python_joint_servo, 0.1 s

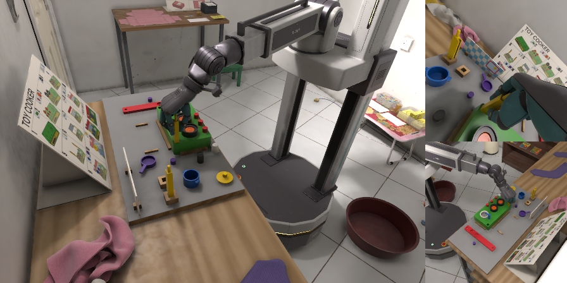R joints -7 85 81 -14 -49 23, 720 64 949, 2 -1 -100, 99 -17 2, 13, tips 15 33 122, 24 61 123, 7 60 123, -8 29 65, -17 31 56. Torso joints 695. Base. Camera 1080 712 1473, -49 -62 -61, -81 59 4
arm.servo_j([-0.126, 1.484, 0.081, -0.252, -0.856, 0.396])
arm.gripper.move(0.013)
arm.move_thumb(0.015, 0.033, 0.122)
arm.move_index(0.024, 0.061, 0.123)
arm.move_middle(0.007, 0.060, 0.123)
arm.move_ring(-0.008, 0.029, 0.065)
arm.move_little(-0.017, 0.031, 0.056)
torso.move(0.695)
base.move(0.000, 0.000, 0.000)

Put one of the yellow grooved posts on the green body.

arm.servo_j([-0.126, 1.490, 0.081, -0.250, -0.862, 0.394])
arm.gripper.move(0.020)
arm.move_thumb(0.015, 0.029, 0.122)
arm.move_index(0.024, 0.065, 0.123)
arm.move_middle(0.007, 0.064, 0.123)
arm.move_ring(-0.008, 0.029, 0.064)
arm.move_little(-0.016, 0.031, 0.057)
